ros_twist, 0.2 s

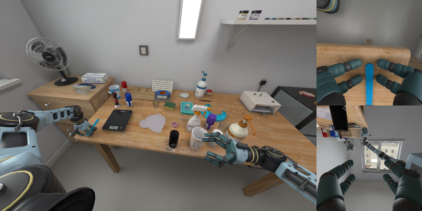R 422 -63 217, -17 98 0, -98 -17 0, 66, tips 19 -41 131, 19 41 131, -19 41 131, -19 -42 131. L 352 662 -8, 0 0 -100, -29 96 0, 26, tips 18 21 109, 19 -21 108, -19 -22 109, -19 22 109. Base. Head 23 39. Camera 131 34 619, 71 30 -63, 39 -92 0

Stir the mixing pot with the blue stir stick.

right_twist: {linear: {x: 0.000, y: 0.000, z: 0.000}, angular: {x: 0.00, y: 0.00, z: 0.00}}
right_gripper: {position: 0.066}
right_thumb: {thumb_x: 0.000, thumb_y: 0.000, thumb_z: 0.000}
right_index: {index_x: 0.000, index_y: 0.000, index_z: 0.000}
right_middle: {middle_x: 0.000, middle_y: 0.000, middle_z: 0.000}
right_ring: {ring_x: 0.000, ring_y: 0.000, ring_z: 0.000}
left_twist: {linear: {x: 0.000, y: 0.000, z: 0.000}, angular: {x: 0.00, y: 0.00, z: 0.00}}
left_gripper: {position: 0.018}
left_thumb: {thumb_x: 0.000, thumb_y: -0.010, thumb_z: 0.002}
left_index: {index_x: 0.000, index_y: 0.012, index_z: 0.000}
left_middle: {middle_x: 0.000, middle_y: 0.013, middle_z: 0.002}
left_ring: {ring_x: 0.000, ring_y: -0.013, ring_z: 0.001}
cmd_vel: {linear: {x: 0.000, y: 0.000}, angular: {z: 0.00}}
head: {pan: 0.00, tilt: 0.00}
